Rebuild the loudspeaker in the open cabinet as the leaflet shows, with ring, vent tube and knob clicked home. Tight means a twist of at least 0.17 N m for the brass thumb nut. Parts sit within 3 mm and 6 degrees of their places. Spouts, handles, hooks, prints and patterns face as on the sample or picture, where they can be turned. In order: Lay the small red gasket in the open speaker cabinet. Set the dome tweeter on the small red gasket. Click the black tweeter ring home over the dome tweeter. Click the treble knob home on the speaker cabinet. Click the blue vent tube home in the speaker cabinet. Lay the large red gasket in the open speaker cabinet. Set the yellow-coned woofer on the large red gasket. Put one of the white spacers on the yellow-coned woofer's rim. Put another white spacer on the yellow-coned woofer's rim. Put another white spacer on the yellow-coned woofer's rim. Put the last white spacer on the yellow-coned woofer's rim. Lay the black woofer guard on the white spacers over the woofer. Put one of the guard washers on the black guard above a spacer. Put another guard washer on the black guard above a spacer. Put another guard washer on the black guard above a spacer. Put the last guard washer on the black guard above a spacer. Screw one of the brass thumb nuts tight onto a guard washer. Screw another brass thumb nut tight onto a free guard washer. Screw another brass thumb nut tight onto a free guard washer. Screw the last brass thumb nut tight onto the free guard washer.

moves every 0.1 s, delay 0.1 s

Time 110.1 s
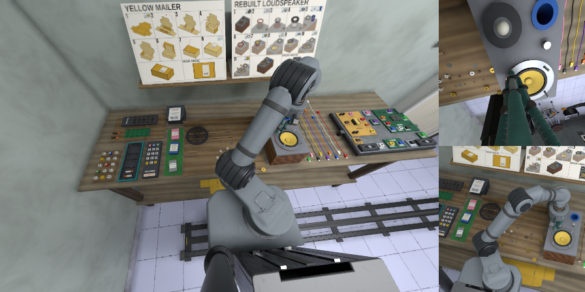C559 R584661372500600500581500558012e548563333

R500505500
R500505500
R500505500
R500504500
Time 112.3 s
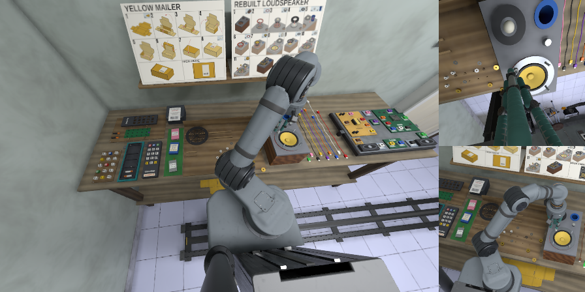C559 R576652371500600500581499558026e541557328

R449492493
R447500493
R447507492
R449511492
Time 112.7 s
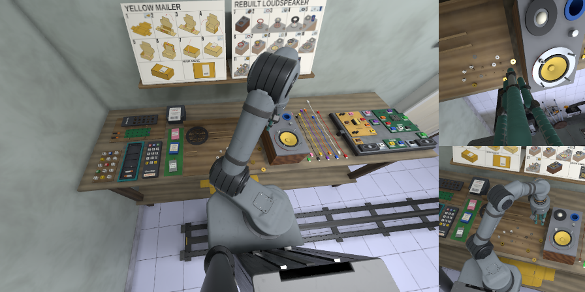C559 R554651368501600500581499558026e527553321

R449514492
R449516493
R451519493
R451523493e477509496
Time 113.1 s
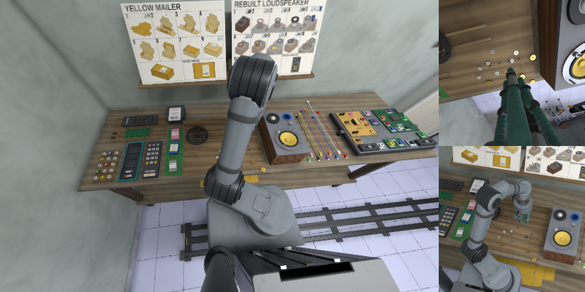C559 R532659365501600500581500558026e517553318

R454526493
R455529493
R459532494
R464535495
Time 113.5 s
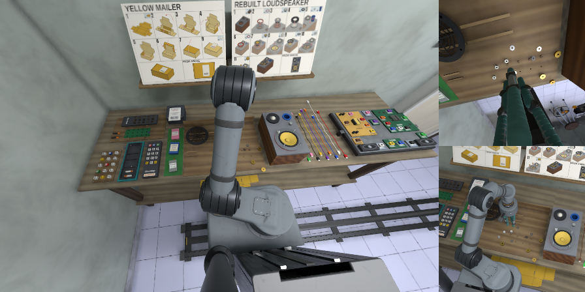C559 R513671362501600499582500558026e508558319

R474535496
R483531497
R491523499
R496514500
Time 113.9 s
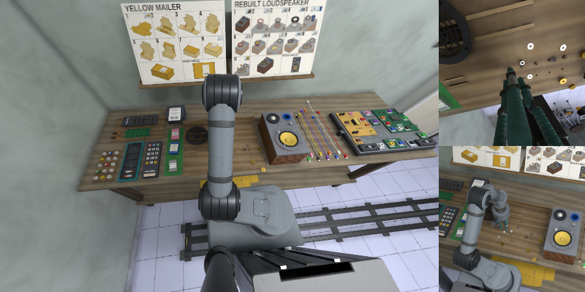C559 R504685360500600499582500558026e503565324

R499506500
hold
hold
R500500500
